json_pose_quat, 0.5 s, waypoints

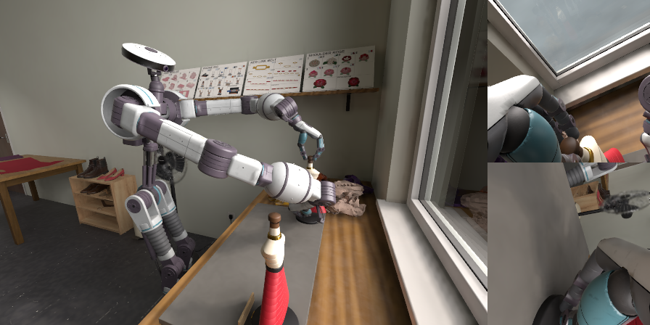R 763 -93 853, 22 63 -74, -94 34 1, 0, tips 20 48 152, 26 64 155, 9 55 85. L 797 -62 1136, 0 0 -100, -100 8 0, 18, tips 22 -38 153, 34 -77 155, 8 -76 153. Base. Camera 639 -1113 1378, -14 96 -25, 99 14 -4
{"right": {"position": [0.763, -0.093, 0.853], "rotation": [0.292, -0.532, 0.766, 0.211], "gripper": 0.000, "thumb": [0.020, 0.048, 0.152], "index": [0.026, 0.064, 0.155], "middle": [0.009, 0.055, 0.085]}, "left": {"position": [0.797, -0.062, 1.136], "rotation": [0.001, 0.678, -0.735, -0.001], "gripper": 0.018, "thumb": [0.022, -0.038, 0.153], "index": [0.034, -0.077, 0.155], "middle": [0.008, -0.076, 0.153]}, "base": [0.000, 0.000, 0.000]}

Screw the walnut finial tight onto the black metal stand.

{"right": {"position": [0.763, -0.092, 0.843], "rotation": [0.288, -0.535, 0.767, 0.207], "thumb": [0.021, 0.051, 0.151], "index": [0.027, 0.064, 0.155], "middle": [0.009, 0.055, 0.084]}, "left": {"position": [0.799, -0.062, 1.135], "rotation": [0.001, 0.407, -0.913, 0.001], "gripper": 0.000, "thumb": [0.023, -0.071, 0.140], "index": [0.031, -0.058, 0.148], "middle": [0.008, -0.063, 0.148]}, "base": [-0.001, 0.000, 0.000]}
